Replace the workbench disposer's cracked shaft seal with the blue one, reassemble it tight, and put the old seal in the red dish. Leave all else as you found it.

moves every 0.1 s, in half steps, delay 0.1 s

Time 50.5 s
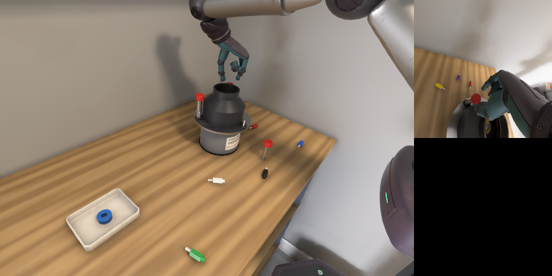C536 R525567431501600501595499532023t515520624i515573625m506543574r490540566l479539559e561498358

R502530499
R502528501
R504518501
hold
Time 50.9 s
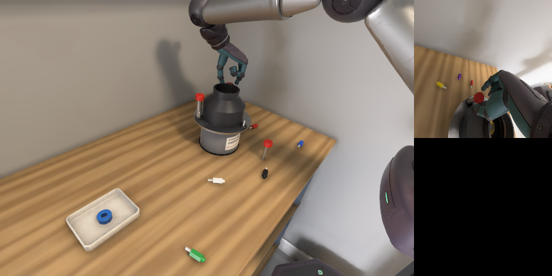C536 R525571431501600501595499532023t515520624i515573625m506543574r490540566l479539559e560500358

hold
hold
R502498499t500505500i500495500
R502500499500498500500t500511500i500489500
Ri500489500
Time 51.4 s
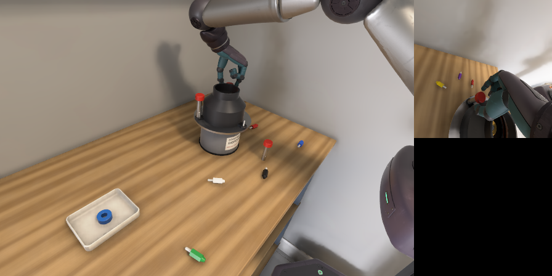C536 R525572431501600501595499532022t515521624i515573625m506543574r490540566l479539559e560500358

R502500499500496500500t500510500
R502498499500486500500t501500500i500497499
R504498499500472500500t501506498i502491497m500500498r500501498l500501499
R504498499500440500500t502513496i503484495m500500497r500500497l501500497e525446469
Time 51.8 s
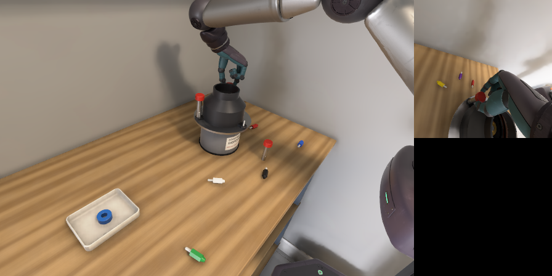C536 R525572431501600501594499535012t515528625i515566626m506543574r490540566l479539559e560499357

R502498499499408498500t501516495i503483495
R502496499499386498500t500514496i502485496m500500497r500500497l501501497
R502498499499380498500t500516495i502484495m500500497r500500497l501500497
R502498499499378498500m500500497
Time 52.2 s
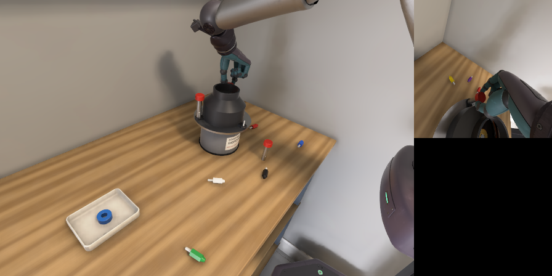C536 R525573431501600501566498575011t516528624i516564625m507544571r490540563l479539556e566487351

R504498499499378498500m500500497r500500497l500500498
R504498499498378501500m500500497l500500498
R504498499498380501500
R504498499498392501500i503483495m500500497r500501498l500501498
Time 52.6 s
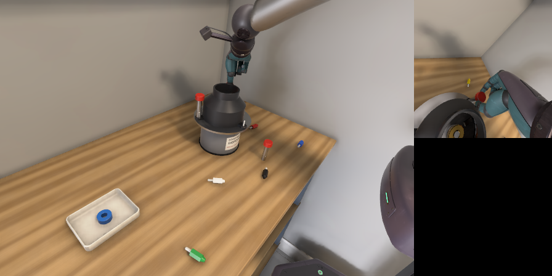C536 R524573431501600501497499600011t516529624i515565625m507544567r490540559l479540554e581475349

R504498499500406500500
R504500499500416500500
R504500499498418501500t500515496i502482494m500501498r499501499l500501499
R504500501498420501500e621538624
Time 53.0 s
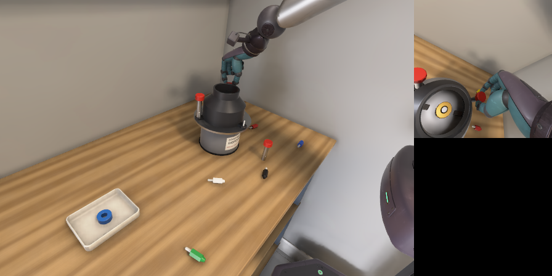C536 R525573431502600502439499579010t515529624i516565626m507544564r490541558l479540552e598471362

R504500501496418501500
R504498501496406499500r500501499
R504498501496392499500
R505496503496382501500
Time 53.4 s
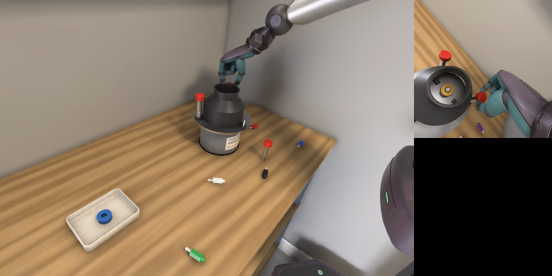C536 R524573431502600503411501545011t515529624i515565625m507545563r490542557l478541551e618479384

R505496503496378501500
R503496503496378501500
R503498503496378499500
R502498501495378497500
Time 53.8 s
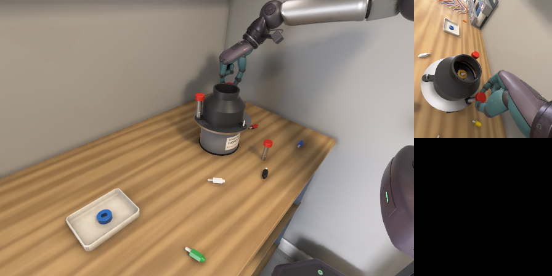C536 R524572431501600503406502465012t516528624i515564625m507545562r490542556l478541551e626503403

R504498501495384497500
R504498501498420499500
R504498499498460499500
Rt497517495i502484495r500501499l500501500
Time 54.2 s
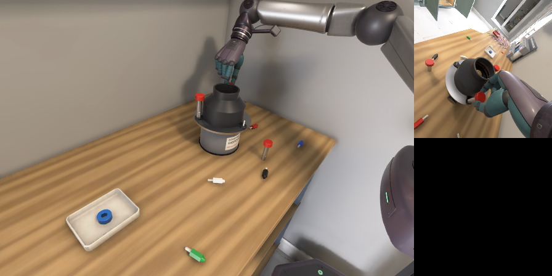C536 R525572431500600502449502414011t517528624i515564625m507545562r490542556l478541551e609517408

hold
R502498501
hold
hold
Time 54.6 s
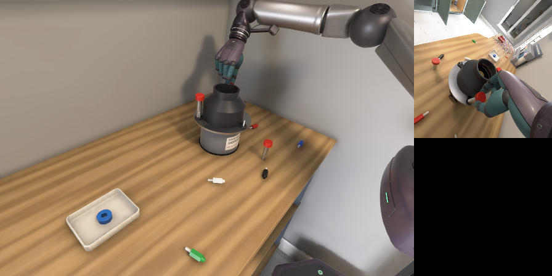C536 R525572431501600502454502411011t516528624i515564625m507545562r490543556l478542551e607518407

R502498501500506500500t498512496i502487496
R502498501500518500500t500504499i501496499
R502498501500554500500t500499500i500501500
R502498501500590500500t500497500i500503500e594448496
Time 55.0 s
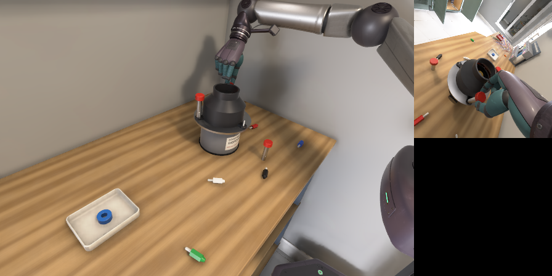C536 R525572431501600502449502414012t516527624i515565625m507545562r490543556l478542551e608517408

R504496499501616502500t500495500i500505500
R503496497501624502500t500494500i500506500m500499505r500498504l501498503
R503498497501626504500t500497500m500499506r500499504l500499503
R501500498501626504500i500502500m500501507r500498507l500499504
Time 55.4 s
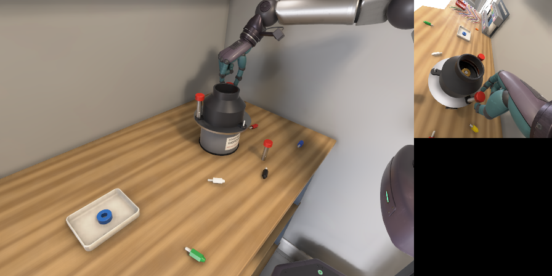C536 R525572431502600502406502466020t516522624i515571625m507544565r490542558l478541552e624505405

R503502497501624502500t499500500m500500506l500499502
R503500497501618502500m500500505r500500504l501498504
R504498499503608503500m499499504r500500502
R502494501503596503500r500500502l501499503
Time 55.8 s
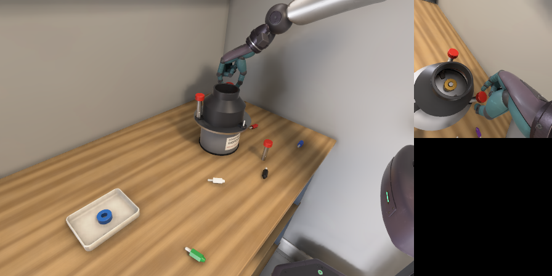C536 R525573431502600501405502530021t515522624i515572625m507544572r490541563l478540556e621482388

R503492503503586503500
R503492503502584501500m500500501r500500502l500500502e391472390
R502494501502584501500
R502494501502586501500
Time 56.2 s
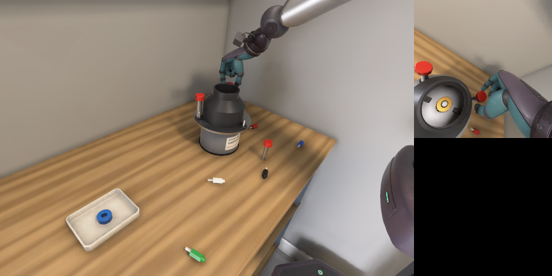C536 R525573431501600500440500580021t515522624i515572626m506543574r490541566l479539559e601471366

R502494501504596501500
R503494503504610501500
R501494502504620501500
R501494502504626501500
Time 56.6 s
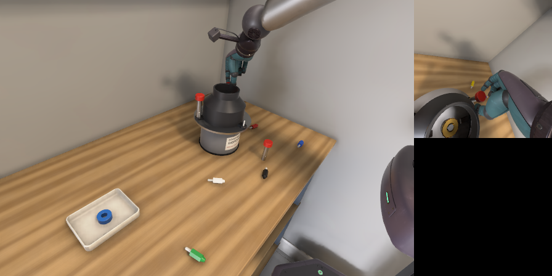C536 R525573431500600501495499600021t515522624i515572626m506543574r490541566l479539560e584473351

R502496499502626499500e412576504
R501498498502626499500
R502500499500626500500
R502500499501626502500
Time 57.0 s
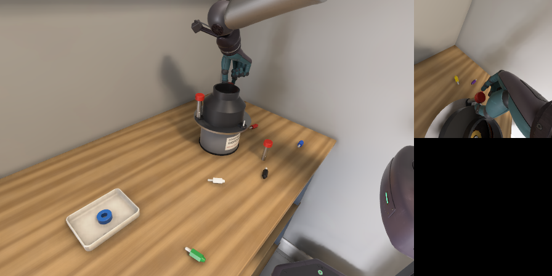C536 R525572431500600502566499575021t515522624i515572626m506543574r490541566l479539560e568485350

R503500497500596500500
R503500497500554500500
hold
hold
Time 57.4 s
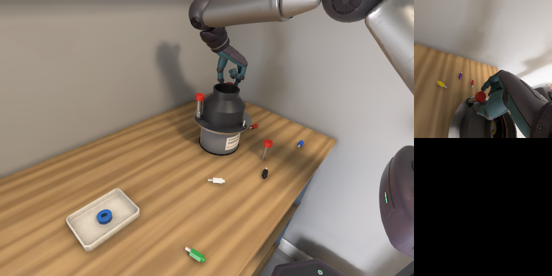C536 R524572431501600502595499533021t515522624i515572626m506543574r490541566l479539560e560499358

hold
Rt501502500i500497500
R502498499500498500500t500511500i500488500
R504498499i500488500
R504498499500494500500t500503500i500496499
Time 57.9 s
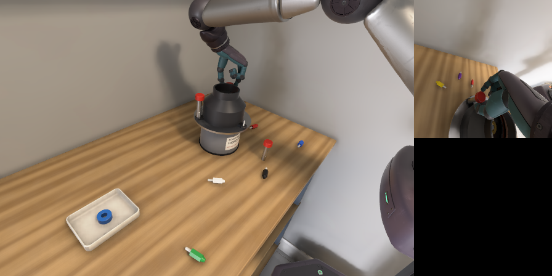C536 R525572431501600502595499532016t515525624i515569626m506543574r490541566l479539560e560500358

R504500499500486500500t501504499i501494498m500500499r500500499l500500499
R504500499500472500500t501511497i502489496m500500497r500500497l501500497
R504498499500440500500t501516495i502484495
R502498501499408498500m500500497r500500497
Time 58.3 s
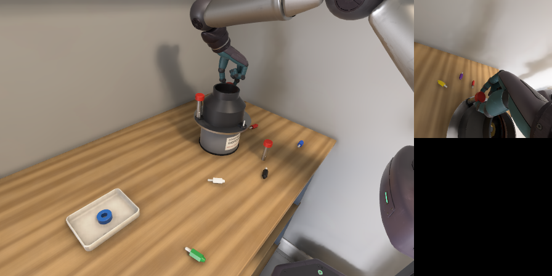C536 R525572431501600502592499540012t516527624i515565625m506544573r490541565l479539559e561497356

R502496501499386498500t501517495i503483495m500500497r500500497l501501497e561412457
R504496499499380498500m500500497
R504498499499378498500m500500497r500500497
R502498499499378498500m500500497r500500497l500500498
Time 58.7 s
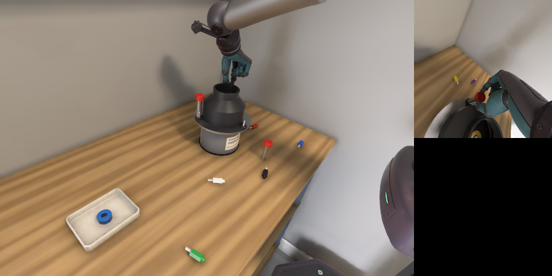C536 R525572431501600501551498586011t516528624i516564625m506544570r490541562l480540555e570483349

R502498499498378499500
R502500499498380501500t500517495m500500497r500501497l500500498
R502500499498392501500
R504500499498406501500m500500497l500501499
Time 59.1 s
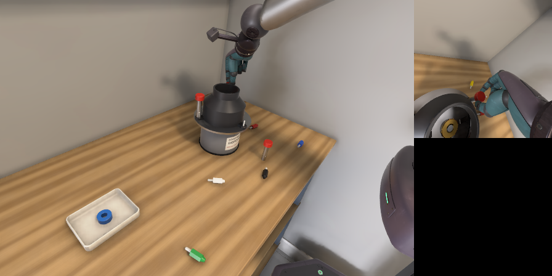C536 R525572431502600501478500598010t516529624i516565626m506544566r490541559l479540553e586473352

R504500499498416501500m500501498r499501498l500501499
R504500499498418501500
R502500499498418501500e618536622
R502500499496416501500m500501499r500501499l500501499
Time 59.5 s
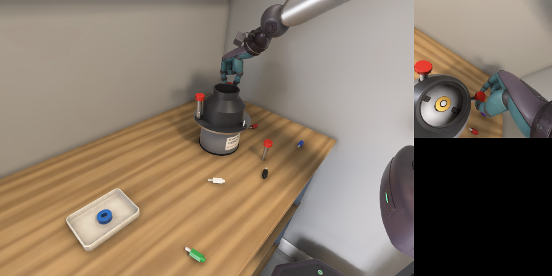C536 R525572431502600502429500571010t516529624i516565626m506544563r490542556l479541551e603471367

R502500499496406501500
R502498499494392502500
R504498499494382500500
R504498501494378500500
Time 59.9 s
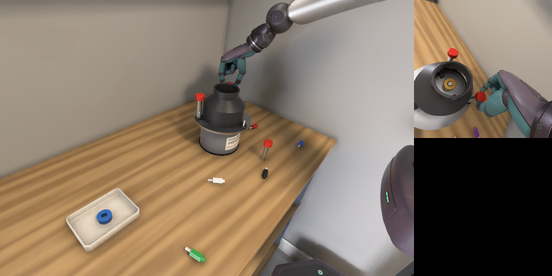C536 R525572431502600503402501520011t515529624i516565626m506545563r490543556l478542550e623484390

R504498499496378499500
R504498499498378501500
R504498499498378499500
R504500499498384499500
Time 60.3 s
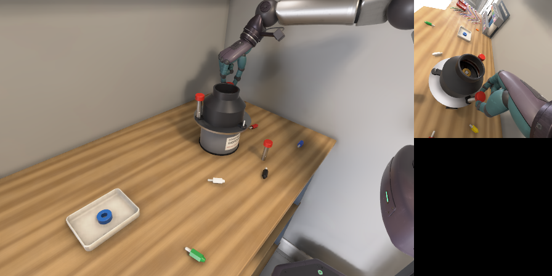C536 R525572431501600502415502448011t515529624i516565626m506545563r490543556l478542550e623507406

R503500497498420499500
R503498497499460498500
hold
hold
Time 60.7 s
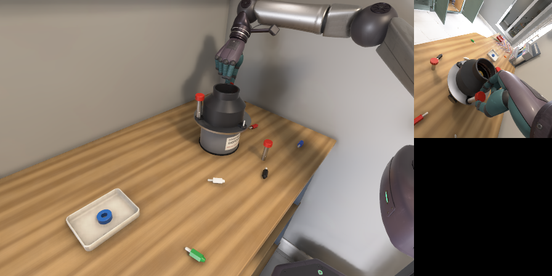C536 R525572431500600501454501411011t515529624i516565626m506545563r490543556l478542550e607518408

hold
R504498499500506500500t501508498i500491498
R504498499500518500500t501500500i500499500
R504498499502554499500t500498500i500502500e561474503
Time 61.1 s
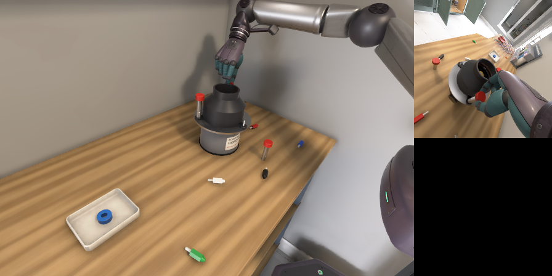C536 R525572431500600501454501411011t515529624i516565626m506545563r490543556l478542550e607518407

R502500499502590499500t501496500i501504500
R504498499502616501500t500494500i500505500m500499503r500499502l500499501
R501498498501624504500t500495500i499505499m500499506r500497503l500498505
R501498496501626504500t500497500i499502499r500498506l500499504
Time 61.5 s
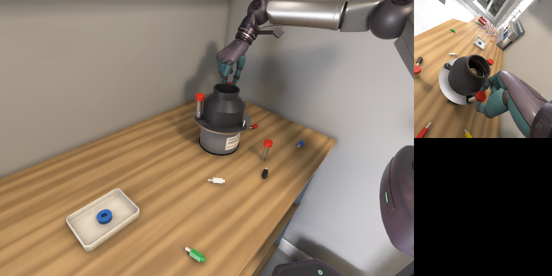C536 R525572432502600502420503440017t515525624i516570626m506545563r490543556l478541551e620510407

R501500496501626504500m500500506r500499504l501498504
R501500496503622503500m500500505r500500503l501499504
R501500496503618503500m500499505r500500502l501499504
R501498498503608503500m500500502r500500502l500501503
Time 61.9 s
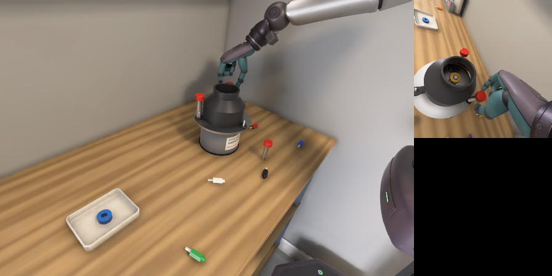C536 R525573431502600501401502512021t515522624i515572625m506544571r490540561l479539556e625488393

R502494499503596503500m500500502r500500502l500500502
R502492501503586503500r500500502
R502492501503584503500r500500502e390470388
R502492499502584501500r500500502e395486399
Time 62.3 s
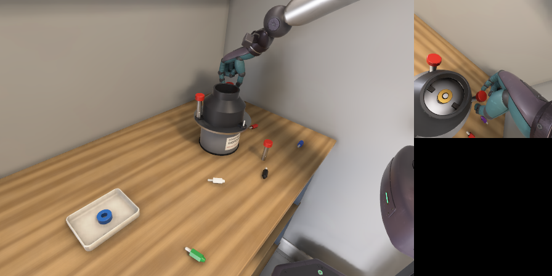C536 R525573431502600500426501567021t515522624i515572625m506544574r490540564l478539559e606472370

R502492499502584501500e402502410
R500492500504594501500e403516420
R502494501504608501500
R501496502504620501500
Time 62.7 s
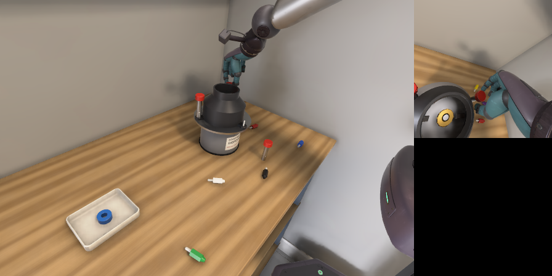C536 R525573431501600500469500595021t515522624i515572625m506544574r490540566l478539559e589472354

R502498499504626501500
R501498498502626501500
R501498498502626501500
R502498499502626501500
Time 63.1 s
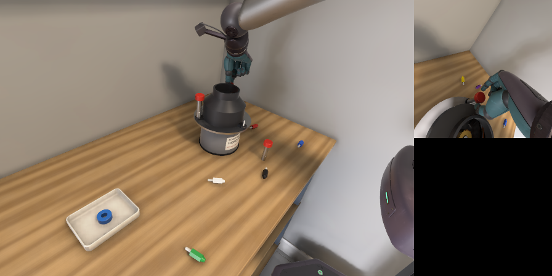C536 R525572431500600501542499591021t515522624i515572625m506544574r490540566l478539559e572481348

R501500498500624500500
R503502497500594500500
R503502497498554501500
hold
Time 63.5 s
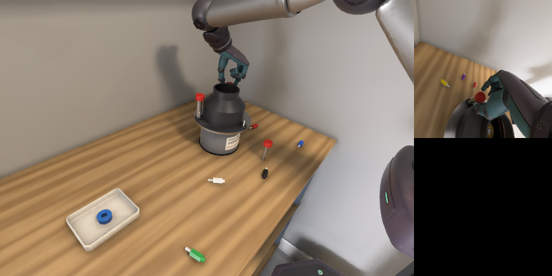C536 R525572431501600502592499539021t515522624i515572625m506544574r490540566l478539559e560497356

R504498499
R502500501500500500500
R502500501t500502500i500499500
Rt500511500i500490500
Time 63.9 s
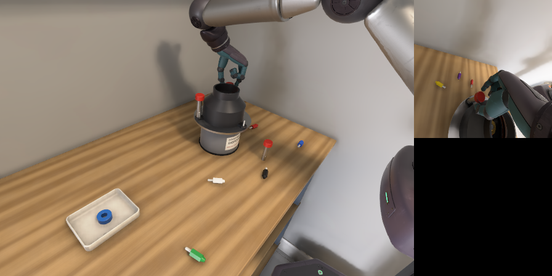C536 R525572431501600501595499531021t515522624i515572625m506544574r490540566l478539559e560500358

R502498501500498500500t500511500
Rt500510500i500490500
R502498501500496500500t500501499i500500499
R504500501500490500500t501507497i501493497m500500498r500500498l501501498
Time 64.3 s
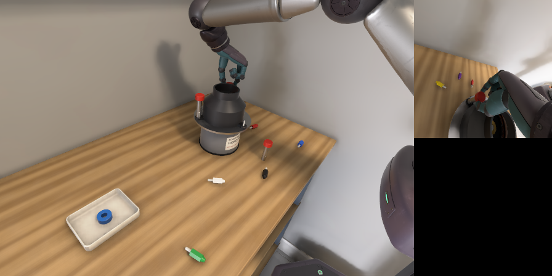C536 R525572431501600501595499532012t514528625i515566626m506544574r490540566l478539559e560500358

R504500501500478500500t502514495i502487495m500500497r500500497
R502498501500450500500t502515495i502487496l501501497e520456474
R502498501500416500500t502517495i502486496m500500497r500500497
R504496501499392498500m500500497r500500497l500500498
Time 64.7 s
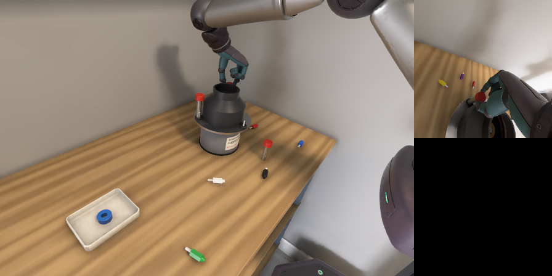C536 R525572431501600501589499545011t515528624i515565624m506544571r490540563l479540557e561496355

R504496501499380498500m500500497l500500498
R502498501499378498500m500500497r500500497l500500498
R502498501499378498500m500500497l500501498
R502498501500378500500
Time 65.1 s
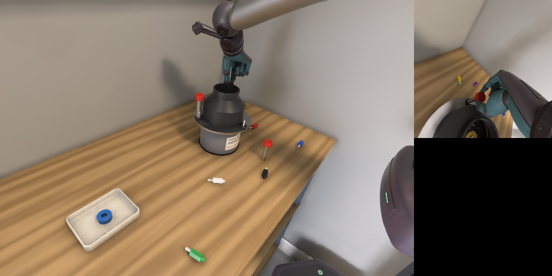C536 R525572431501600501539499592011t516528624i515564624m507544568r490540560l479540555e572481348

R504500501498378501500t500517495m500500497r500501497l500501498
R504500501498388501500
R504500501498402501500
R504500501500414500500m500501498r499501499l500501499
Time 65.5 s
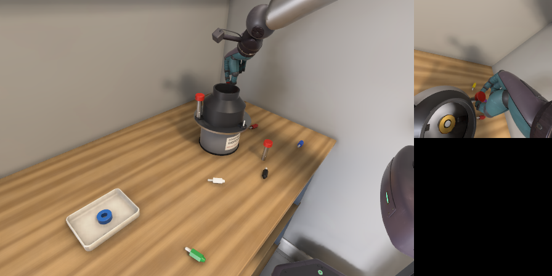C536 R525572431501600501466500594011t516529624i515565625m507544565r490541557l478541552e588472354

R504500501498418501500
R502500501498420501500e617532618
R502500501496420501500t500515496r500502499
R502500501496410501500
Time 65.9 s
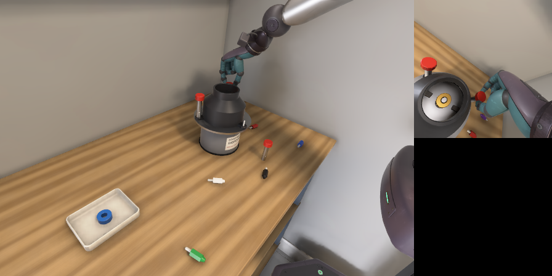C536 R525572431502600502423500564011t515529624i515565625m507545563r490542556l478542551e606472371

R502500501496396501500
R502498501496384501500
R505498503496380501500
R505498503496378499500
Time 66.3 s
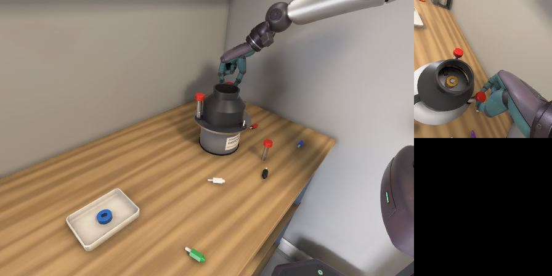C536 R525572431502600503400502508011t515529624i515565625m507545563r490543556l478542551e625489394

R504498501496378499500
R504500501495378497500
R504500501495378497500
R504500501495408497500
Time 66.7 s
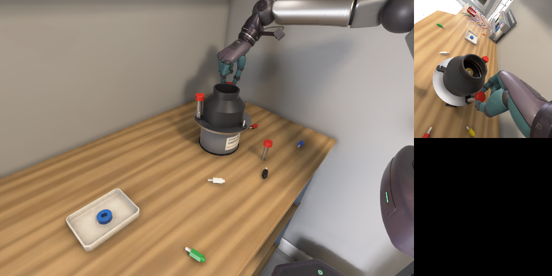C536 R525572431501600503422503438011t516529624i515565625m507545563r490543556l478542551e620510406

R504500499496448499500
hold
hold
hold
